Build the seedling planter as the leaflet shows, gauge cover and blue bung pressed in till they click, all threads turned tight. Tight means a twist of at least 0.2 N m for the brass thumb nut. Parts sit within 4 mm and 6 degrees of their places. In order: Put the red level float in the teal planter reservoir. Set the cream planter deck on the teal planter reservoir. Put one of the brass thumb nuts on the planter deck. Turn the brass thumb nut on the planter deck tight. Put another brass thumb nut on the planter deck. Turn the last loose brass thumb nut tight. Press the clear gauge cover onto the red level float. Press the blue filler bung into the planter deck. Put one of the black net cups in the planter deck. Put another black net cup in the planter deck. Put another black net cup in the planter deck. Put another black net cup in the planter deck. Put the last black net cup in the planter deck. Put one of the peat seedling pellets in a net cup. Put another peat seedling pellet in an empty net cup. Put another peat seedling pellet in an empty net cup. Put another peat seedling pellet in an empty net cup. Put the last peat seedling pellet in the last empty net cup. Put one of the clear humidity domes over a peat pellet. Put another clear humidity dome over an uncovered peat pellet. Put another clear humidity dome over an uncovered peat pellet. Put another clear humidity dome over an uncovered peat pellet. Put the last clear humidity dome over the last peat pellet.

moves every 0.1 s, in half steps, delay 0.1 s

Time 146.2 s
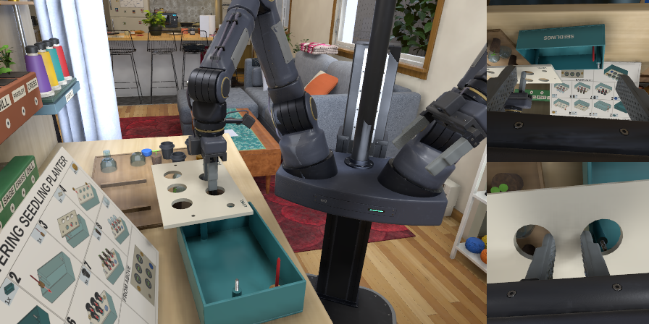C524 R485602423499600501533501406027e505499484 L577568393432573494509500400110e661497456

R559494409
R557494406
R554494406
R551496406
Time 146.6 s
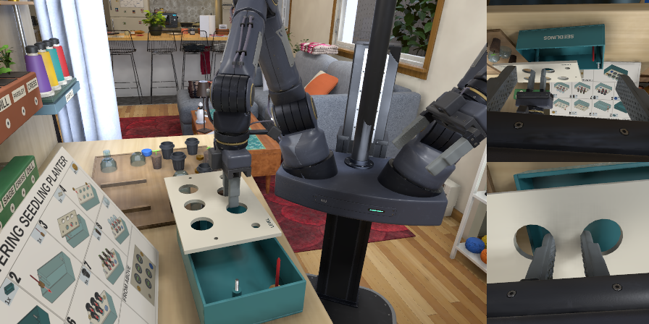C524 R496602406499600501533501406027e505501473 L577568394432573494509500400110e661497456

R541496422
R532496439497498500500
R517494467
R506496489
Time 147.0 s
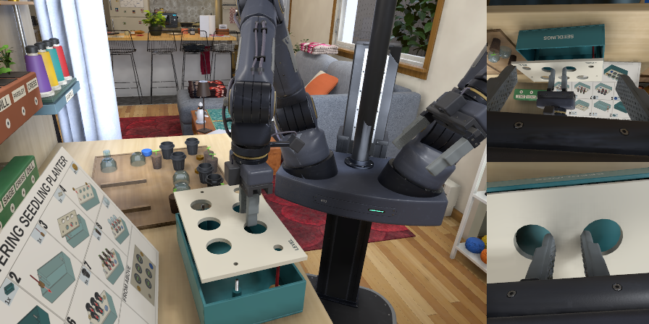C524 R504602390499600500534500406027e508505460 L577568393432573494509500400110e661497456

hold
hold
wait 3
R497496503
hold
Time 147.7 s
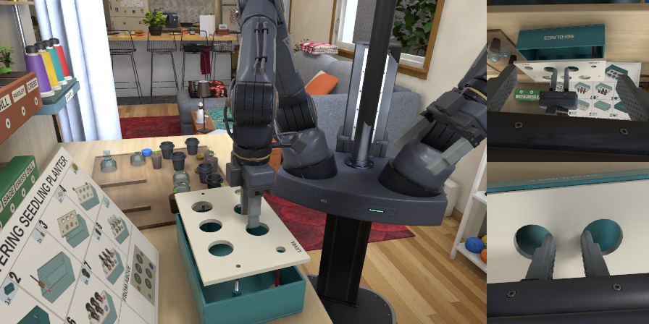C524 R504602390499600500534500406027e508505459 L577568393432573494509500400110e661497456

hold
hold
R501502502
R503508503500500500500
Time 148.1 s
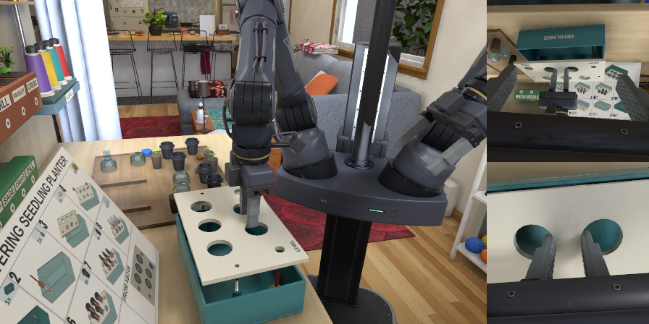C524 R504602390499600500534500406027e508505459 L577568393432573494509500400110e661497456

R501516504
R500518503
R500512503
R501504502
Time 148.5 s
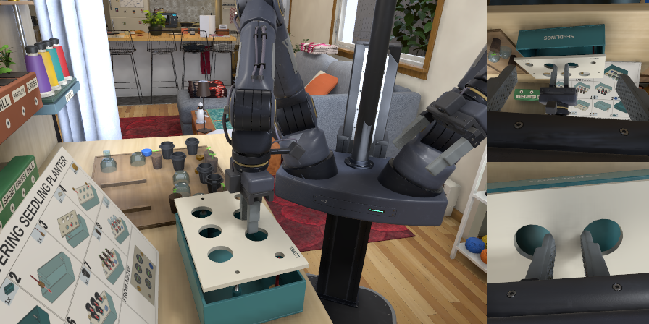C524 R504606390500600500534500406027e508506457 L577568393432573494509500400110e661497456

hold
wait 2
R498500501500502500500
R498506501
R498508501
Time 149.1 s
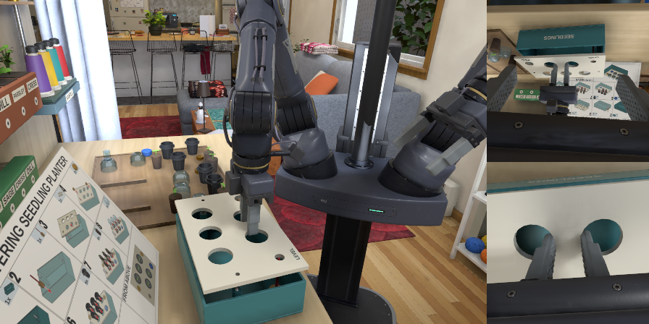C524 R504606390500600500534500406027e508507457 L577568394432573494509500400110e661497456

R501508502
R500510503
R500510503
R500508503
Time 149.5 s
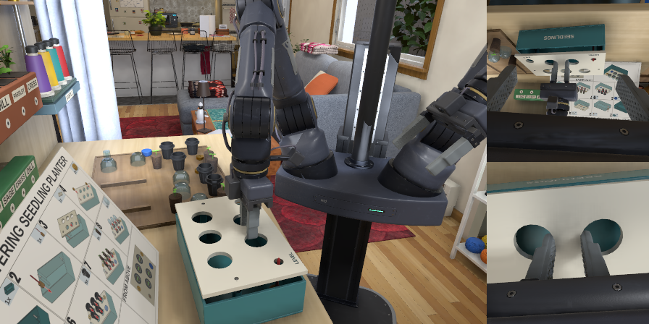C524 R504608390500600500533500406027e508507456 L577568394432573494509500400110e661497456

R501508502
R500508500
R500508500
R500508503
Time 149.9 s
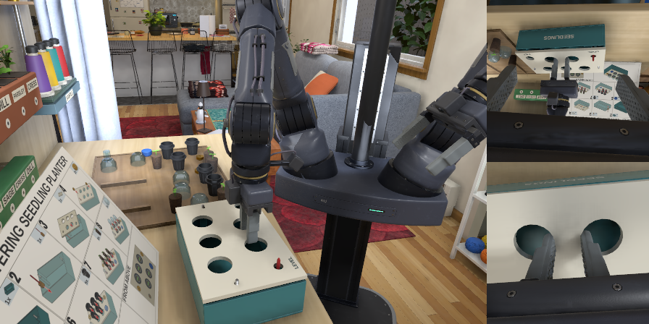C524 R504611390500600500533500406027e508508455 L577568394432573494509500400110e661497456

R500508503
R500504503
R501496502
hold
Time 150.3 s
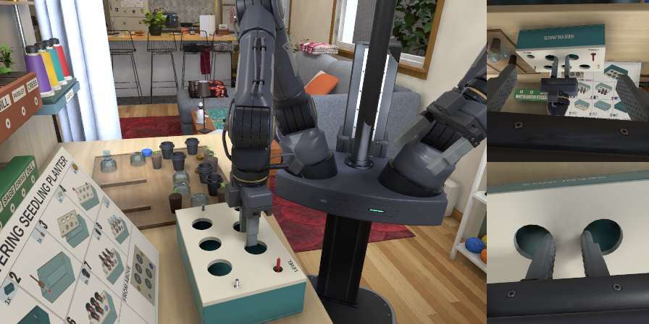C524 R504612390500600500533500406027e508508454 L577568394432573494509500400110e661497456

hold
hold
hold
hold
R500498503500500500519
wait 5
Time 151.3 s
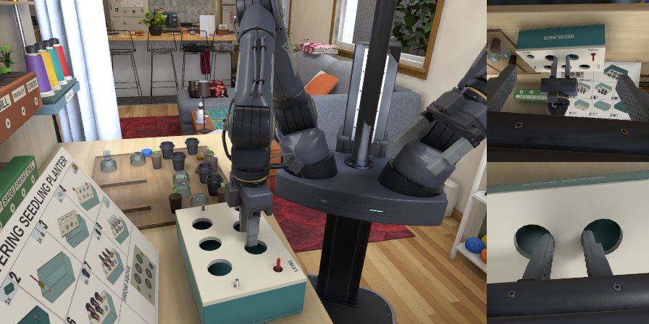C524 R504612390500600500533500406045e508508454 L577568394432573494509500400110e661497456

R498488504
R496462514
R489448536500504500494
R476462576500510500500
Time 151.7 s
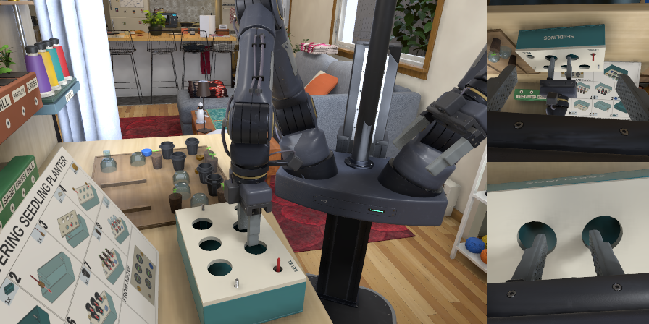C524 R503607392500600500533500406046e508506459 L577568393432573494509500400110e661497456

R462488609500514500500
R456502624500516500500
R456504624500514500500
R456506624500514500500
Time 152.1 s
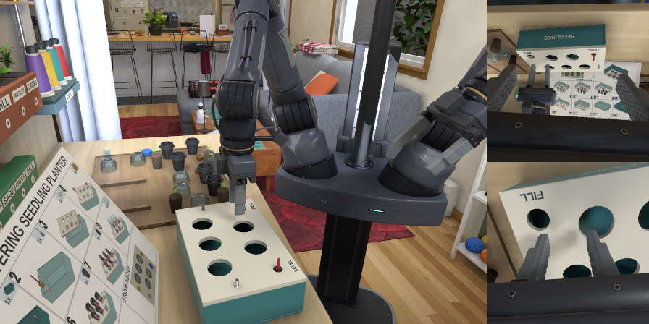C524 R495605413500600500524500403040e506500479 L577568394432573494509500400110e661497456

R456506624500516500500
R456506627503516500500
R456506627503516500500
R458506623500514500500
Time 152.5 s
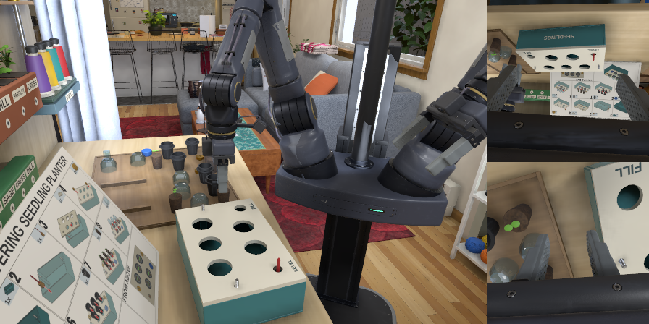C524 R485606439500600500513500401040e508498497 L577568394432573494509500400110e661497456

R459506625500516500500
R458506626501516502500
R456506624503516500500
R455506626502514499500
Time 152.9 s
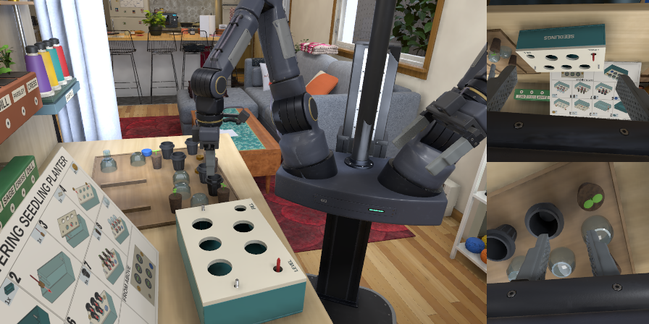C524 R476608464500600500502500400040e514497511 L577568394432573494509500400110e661497456

R456504624500514500500
R456504624501516502500
R460504613501514502500
R466504592501512502500
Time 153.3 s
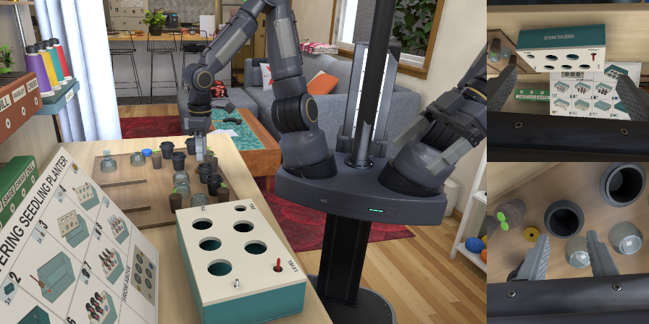C524 R468609486500600499492499400040e518497515 L577568394432573494509500400110e661497456

R475504566503508500500
R488502532
hold
hold
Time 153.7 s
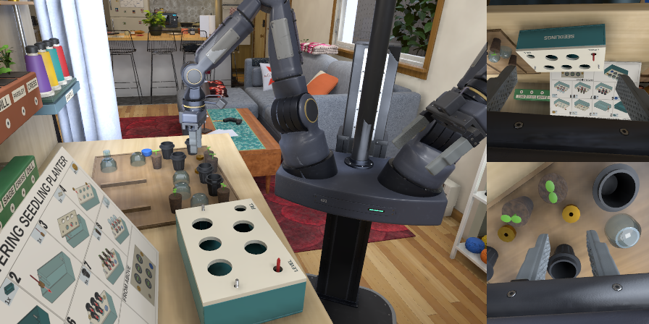C524 R463610501500600500487500401040e517497513 L577568394432573494509500400110e661497456

hold
hold
hold
R502498499
hold
